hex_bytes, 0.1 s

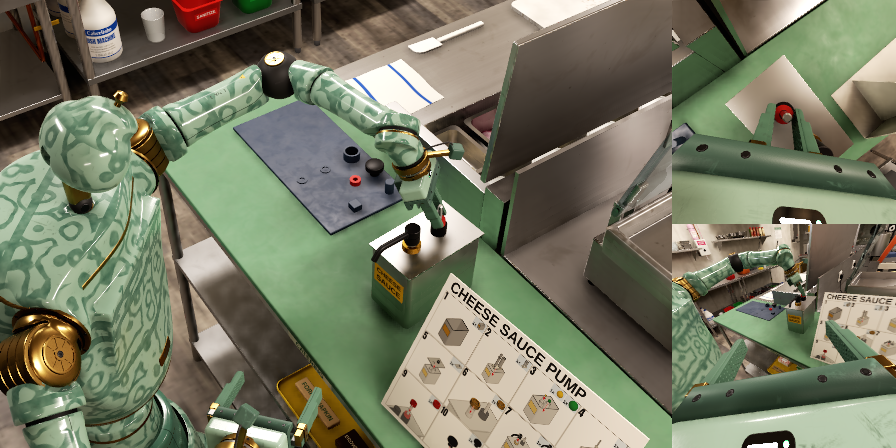R -93 1099 734, 32 19 93, 95 -11 -31, 110. L 189 1245 1225, 41 91 -10, -24 0 -97, 24. Base. Camera 1450, 0 72 70, 100 1 0

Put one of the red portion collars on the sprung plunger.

80080080080080080000080D7F67F8800800800A73800800800
